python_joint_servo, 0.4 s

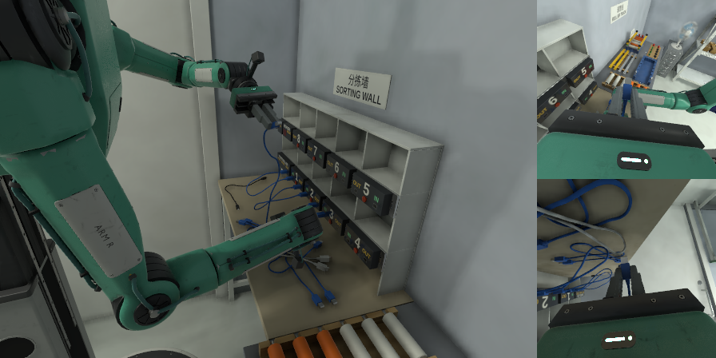R joints 9 -4 -15 82 51 -88 93, 475 44 92, -17 78 -61, -98 -21 -1, 15. L joints 66 50 -78 128 76 -31 -3, 472 13 436, 20 -87 -46, -97 -22 0, 15. Torso joints 861. Base. Camera 216 -633 605, 33 85 -42, 93 -36 1
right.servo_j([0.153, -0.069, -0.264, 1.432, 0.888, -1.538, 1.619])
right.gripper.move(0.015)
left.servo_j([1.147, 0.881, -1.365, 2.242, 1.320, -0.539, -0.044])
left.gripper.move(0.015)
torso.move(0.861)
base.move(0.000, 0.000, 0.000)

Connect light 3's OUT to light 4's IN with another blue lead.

right.servo_j([0.310, 0.019, -0.345, 1.440, 0.843, -1.736, 1.607])
right.gripper.move(0.000)
left.servo_j([0.878, 0.840, -1.305, 2.283, 0.701, -0.696, 0.416])
left.gripper.move(0.000)
